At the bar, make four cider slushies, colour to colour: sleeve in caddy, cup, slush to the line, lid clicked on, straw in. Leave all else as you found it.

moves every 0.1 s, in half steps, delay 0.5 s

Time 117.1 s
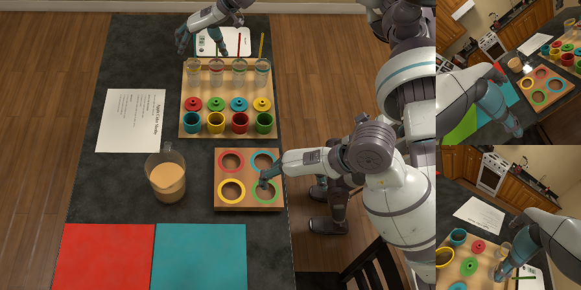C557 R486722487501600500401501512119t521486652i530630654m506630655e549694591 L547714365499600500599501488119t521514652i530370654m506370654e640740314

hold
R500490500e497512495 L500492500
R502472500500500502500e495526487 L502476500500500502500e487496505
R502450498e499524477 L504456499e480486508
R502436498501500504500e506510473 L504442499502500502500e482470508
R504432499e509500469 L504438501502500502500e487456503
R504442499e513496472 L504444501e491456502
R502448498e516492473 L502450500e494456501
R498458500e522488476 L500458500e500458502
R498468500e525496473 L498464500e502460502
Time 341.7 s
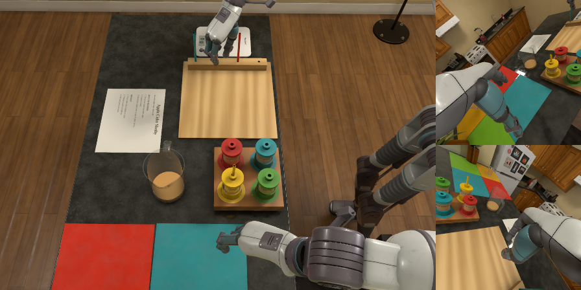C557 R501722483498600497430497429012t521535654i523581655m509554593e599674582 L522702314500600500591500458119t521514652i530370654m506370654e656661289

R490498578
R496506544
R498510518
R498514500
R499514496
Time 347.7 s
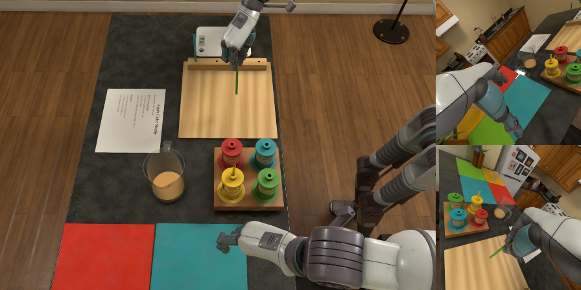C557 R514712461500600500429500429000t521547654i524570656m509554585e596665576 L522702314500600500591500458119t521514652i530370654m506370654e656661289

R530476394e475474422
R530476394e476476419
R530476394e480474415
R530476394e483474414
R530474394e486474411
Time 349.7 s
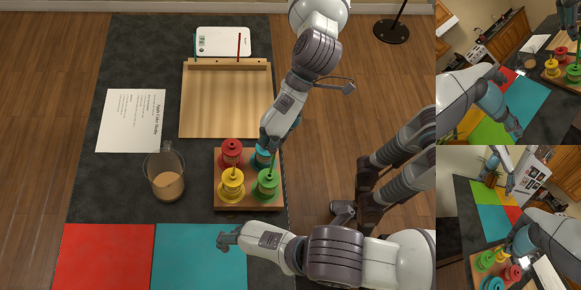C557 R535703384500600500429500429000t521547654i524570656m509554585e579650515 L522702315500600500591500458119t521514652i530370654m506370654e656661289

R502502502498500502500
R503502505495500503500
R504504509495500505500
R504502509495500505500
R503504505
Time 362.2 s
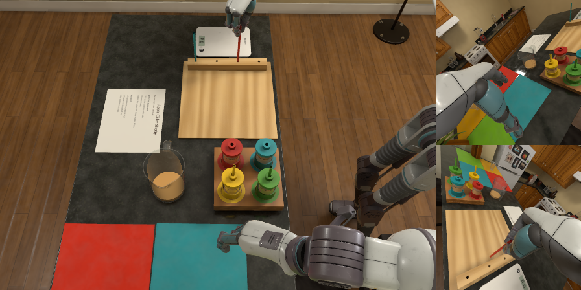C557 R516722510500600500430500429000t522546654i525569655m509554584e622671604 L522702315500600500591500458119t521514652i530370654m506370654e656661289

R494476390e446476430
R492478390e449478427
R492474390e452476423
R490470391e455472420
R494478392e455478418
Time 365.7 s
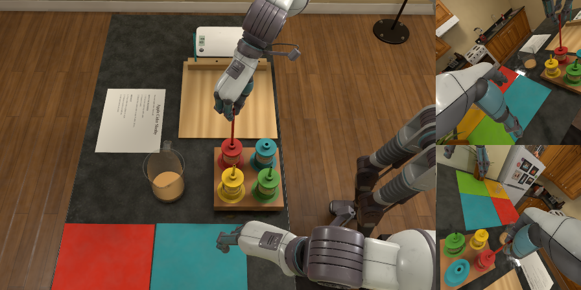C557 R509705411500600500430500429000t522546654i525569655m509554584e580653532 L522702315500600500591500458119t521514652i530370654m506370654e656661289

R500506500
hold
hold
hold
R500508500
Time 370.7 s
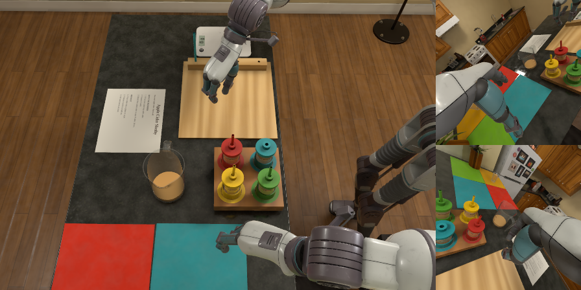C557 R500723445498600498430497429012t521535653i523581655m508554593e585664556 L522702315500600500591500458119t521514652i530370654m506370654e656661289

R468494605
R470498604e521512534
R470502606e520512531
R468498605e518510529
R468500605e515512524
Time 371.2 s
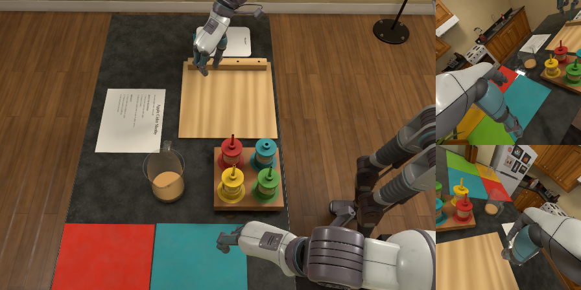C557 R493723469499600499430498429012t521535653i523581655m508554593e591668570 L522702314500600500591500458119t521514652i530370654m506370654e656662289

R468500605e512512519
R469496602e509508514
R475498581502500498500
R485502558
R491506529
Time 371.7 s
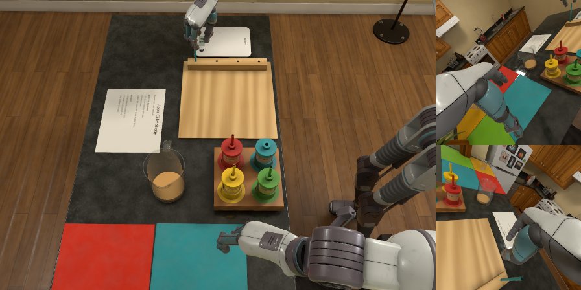C557 R484722499499600499429499429012t521535653i523581655m508554593e597671579 L522702314500600500591500458119t521514652i530370654m506370654e656661289

R495512511
R498516498500500500500
R500512498
R500510500
hold
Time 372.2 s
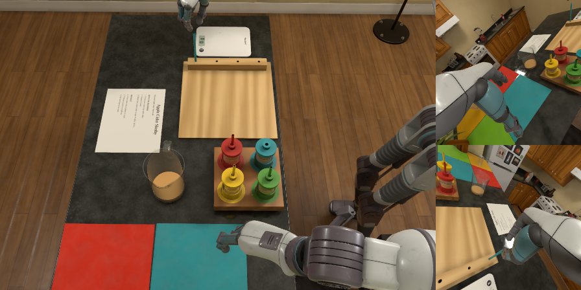C557 R479722520500600500429500429012t521535653i523581655m508554593e599674582 L522702315500600500591500458119t521514652i530370654m506370654e656661289

R500504500
hold
hold
R498516502t500503500i500496500
R497532505t500502500i500498500
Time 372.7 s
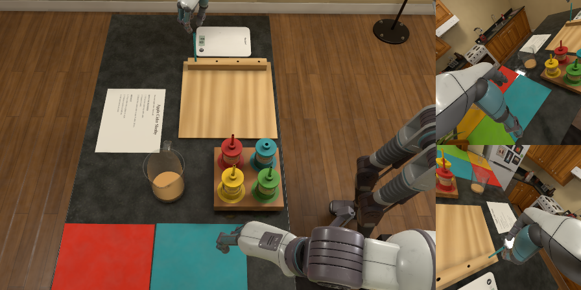C557 R478725520500600500429500429012t521535653i523581655m508554593e599676582 L522702314500600500591500458119t521514652i530370654m506370654e656661289

R497548505t501505499i501495499m500500497
R497548503t500502500i500498500m500501500e500516502
R498542500t500501500i500498500m500501500
R500530500t500502499i500497499m500500498
R500518500t500501500i500501500m500500501
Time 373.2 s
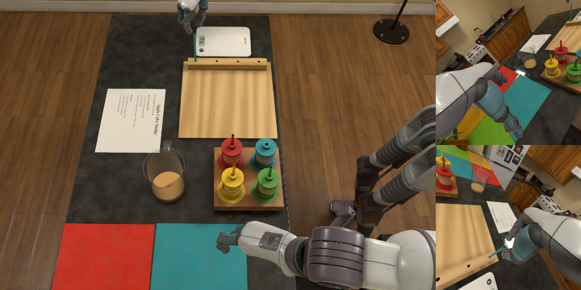C557 R478727520500600500429500429010t521536653i523579655m508554593e599676582 L522702314500600500591500458119t521514652i530370654m506370654e656661289

R500510500t500501500i500498500m500499500
Rt500502500i500498500m500500498
Rt500499500i500501500m500500501
Rt500501500i500499500m500500501
Rt500502500i500498500m500500499
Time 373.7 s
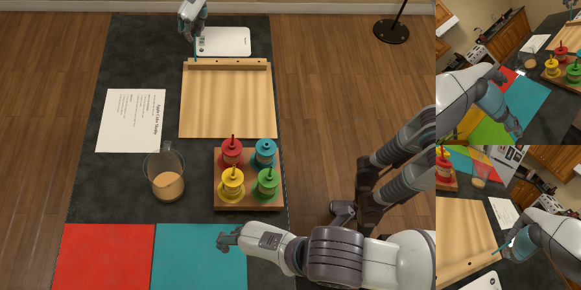C557 R478737521500600500429500429005t522540652i524575654m508555591e599681582 L522702314500600500591500458119t521514652i530370654m506370654e656661289

Rt499501501i500498501m500500501
Rt499503501i500496501
Rt500503500i501496500
Rt500505500i501493500
Rt500505500i501494500
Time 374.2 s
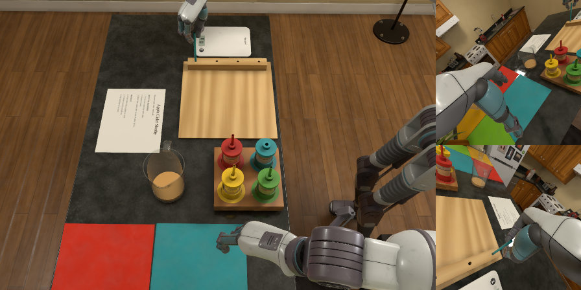C557 R478738521500600500429500429004t522540653i524575655m508554592e599682582 L522702314500600500591500458119t521514652i530370654m506370654e656661289

Rt500501500i500498499
Rt501504498i501495497m500500497
R500500500m500499496
Rt501507498i501493498
Rm500500496
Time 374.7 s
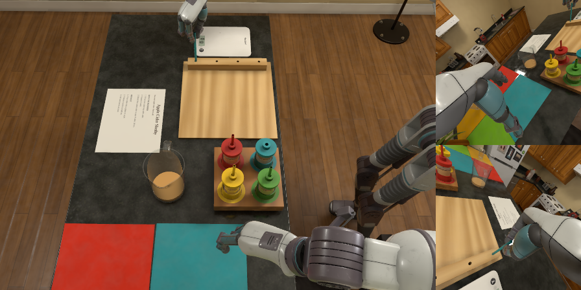C557 R478738521500600500429500429000t521544653i525570656m508554593e599682582 L522702314500600500591500458119t521514652i530370654m506370654e656661289

Rm500500496
hold
Rm500500497
hold
hold
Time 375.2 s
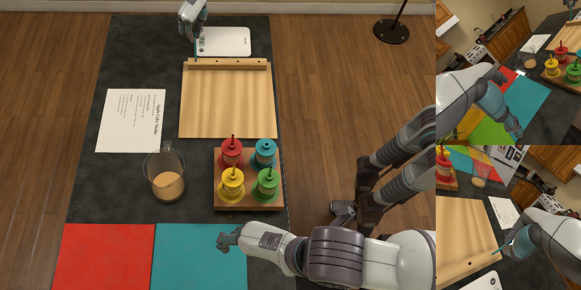C557 R478738521500600500429500429000t521545653i525568655m508554589e599682582 L522702314500600500591500458119t521514652i530370654m506370654e656661289

hold
R500478500
R503452497
R511428480
R524426458e504456501
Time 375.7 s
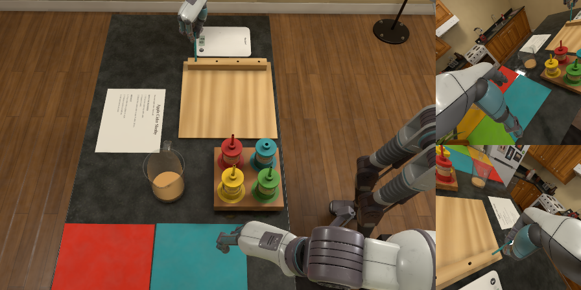C557 R478738521500600500429500429000t521545653i525568655m508554584e599682582 L522702314500600500591500458119t521514652i530370654m506370654e656661289

R537444428e504458501
R547462410e502466500
R551480401e499476496
R551478401e497476493
R551476401e495474487
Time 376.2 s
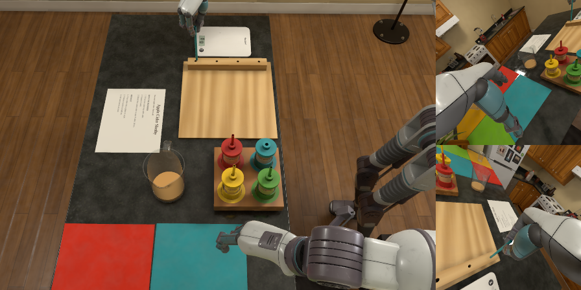C557 R479728519500600500429500429000t521545653i525568655m508554584e599678583 L522702315500600500591500458119t521514652i530370654m506370654e656661289

R553480401e490474481
R551480401e488472479
R551478401e485472474
R551480401e484474470
R551476401e483470465
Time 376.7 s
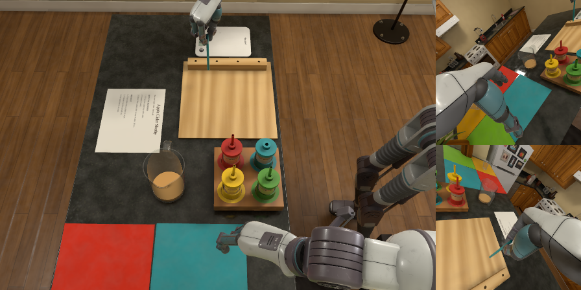C557 R490719495499600500429500429000t521545653i525568655m508554584e600670582 L522702314500600500591500458119t521514652i530370654m506370654e656661289

R551478401e480470461
R551480403e479472458
R551478401e480470454
R551476401e481468448
R551478401e480470444
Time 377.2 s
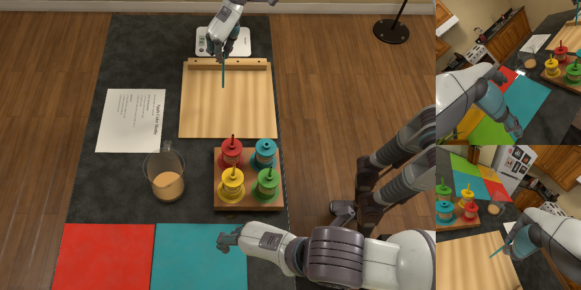C557 R503714470500600500429500429000t521545653i525568655m508554584e597663576 L522702314500600500591500458119t521514652i530370654m506370654e656661289

R551480401e478472442
R551480401e479472438
R551478403e482468434
R551476403e485468431
R550480407e485472431
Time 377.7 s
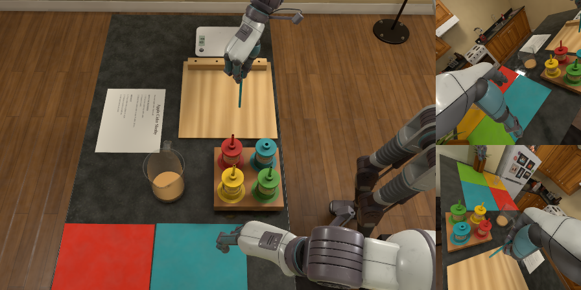C557 R516708445500600500429500429000t521545653i525568655m508554584e592654565 L522702314500600500591500458119t521514652i530370654m506370654e656661289

R540484423e487478442
R529490445
R514500473
R504506491
R500512502
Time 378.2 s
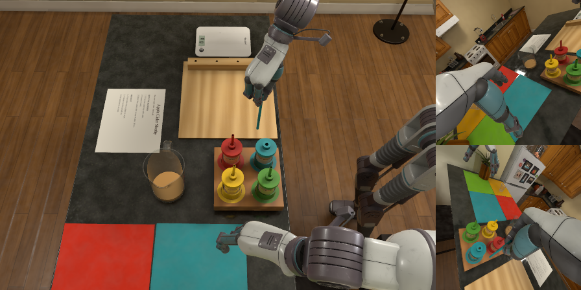C557 R529703420500600500429500429000t521545653i525568655m508554584e587647549 L522702314500600500591500458119t521514652i530370654m506370654e656661289

R500512502
R500508500
hold
hold
hold
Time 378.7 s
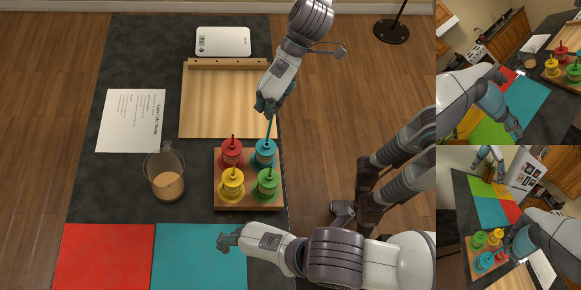C557 R534702409500600500429500429000t521545653i525568655m508554584e585643540 L522702314500600500591500458119t521514652i530370654m506370654e656662289

R500500502
hold
hold
hold
R500502502
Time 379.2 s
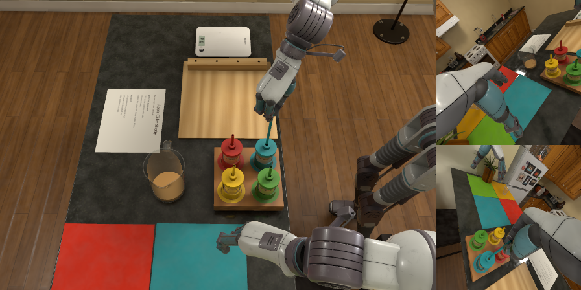C557 R534703409500600500429500429000t521545653i525568655m508554584e584645540 L522702314500600500591500458119t521514652i530370654m506370654e656662289

R499504504
R499506504
R500504502
R500506500
R500506500
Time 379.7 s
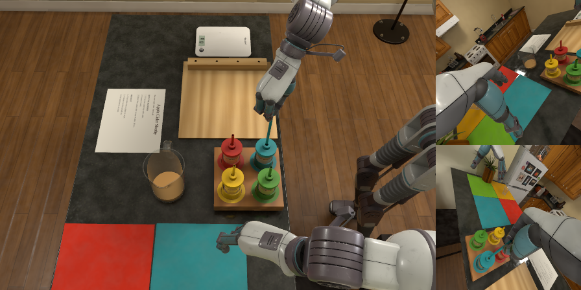C557 R534703410500600500429500429000t521545653i525568655m508554584e584645540 L522702314500600500591500458119t521514652i530370654m506370654e656662289

R500508500
R500506500
R500508500
R500508500
R500508500
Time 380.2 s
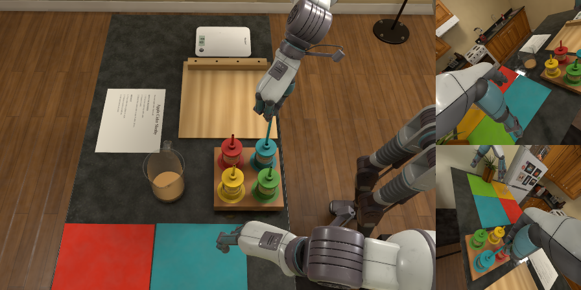C557 R534705410500600500429500429000t521545653i525568655m508554584e584645541 L522702314500600500591500458119t521514652i530370654m506370654e656662289

R500506500
hold
hold
hold
R502510500
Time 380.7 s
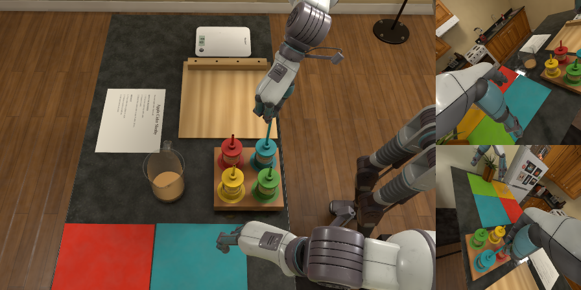C557 R534707410500600500429500429000t521545653i525568655m508554584e584646541 L522702314500600500591500458119t521514652i530370654m506370654e656662289

R502522500
R504540501e498514502
R502552502e497518505
R502564502498500502500e494528507
R502572502e492538508
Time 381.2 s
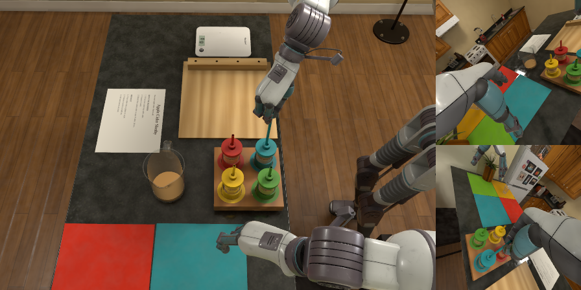C557 R534707410500600500429500429000t521545653i525568655m508554584e584647541 L522702314500600500591500458119t521514652i530370654m506370654e656662289

R502570502498500502500e492538506
R500562502e493532503
R500560502e492530500
R500546500
R500530498
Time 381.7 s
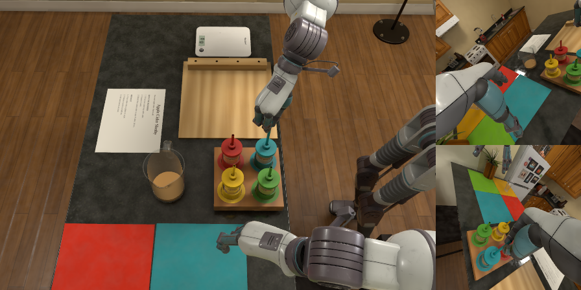C557 R535720411499600499429499429000t521545653i525568655m508554584e583651541 L522702314500600500591500458119t521514652i530370654m506370654e656661289

R500518500
R500510500
hold
hold
hold
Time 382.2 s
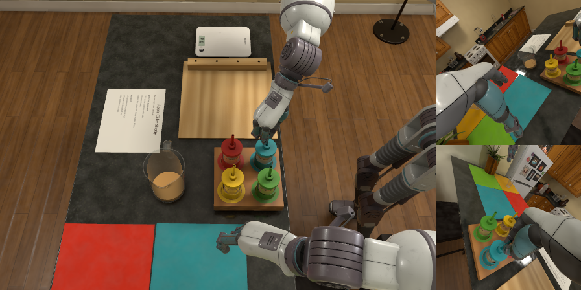C557 R535734411499600498429498429000t521545653i525568655m508554584e581660542 L522702314500600500591500458119t521514652i530370654m506370654e656662289

hold
Rt501504499i501495499
Rt500501500i500498500
R500500500t500499500i500501500
hold
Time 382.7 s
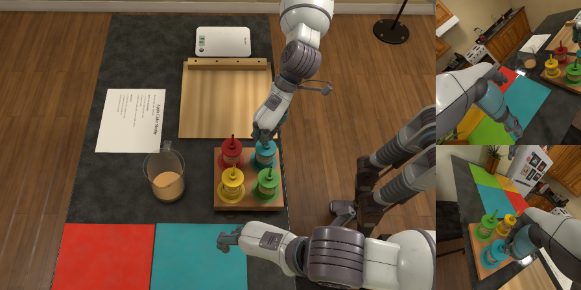C557 R535736411499600498429498429000t521545653i525568655m508554584e580661542 L522702314500600500591500458119t521514652i530370654m506370654e656662289

Rt500499500
R500500500t500499500i500501500
Rt500497500i499503500
Rt500493499i499509499m500500503
Rt500495500i499507500m500500505
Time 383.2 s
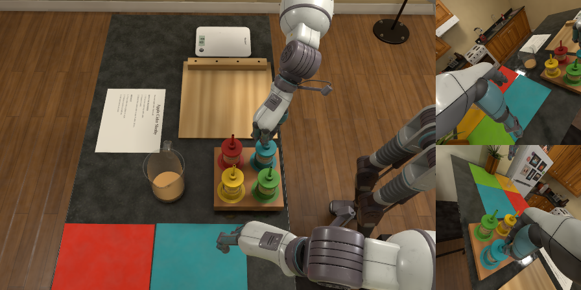C557 R535736411499600498429498429000t521543653i524569656m508554584e580661542 L522702314500600500591500458119t521514652i530370654m506370654e656662289

Rt500498500i499505500m500500506
Rm500499504
Rm500500503
R500496500t500501500m500501502
R500480500m500501502
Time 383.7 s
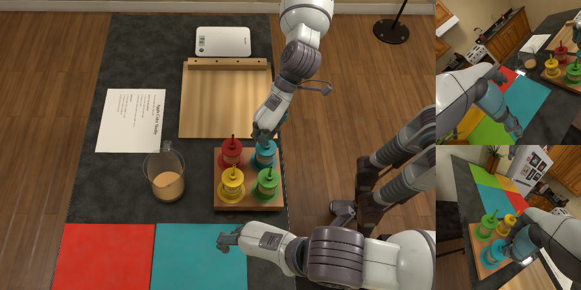C557 R535736411499600498429498429005t521539653i524574655m508554586e580661542 L522702314500600500591500458119t521514652i530370654m506370654e656662289

R502458502t500499500i500501500
R502432511t500496500i499505500e513460513
R505418524t500492500i499508499e519452525
R511426550t501490500i499510499e528458549
R519448578t501489500i499511500e534476575
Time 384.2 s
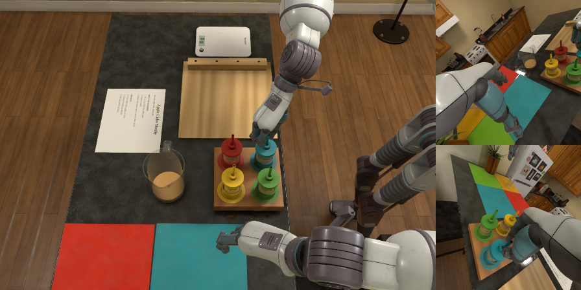C557 R535735411499600498429498429007t521538653i523577655m509554592e580661542 L522702314500600500591500458119t521514652i530370654m506370654e656662289

R521464597t500488500i499511500e541486591
R520470601t500488500i499511500e545490592
R520476599t500488500i499511500e547494591
R520476593e548496585
R516480573e540498567
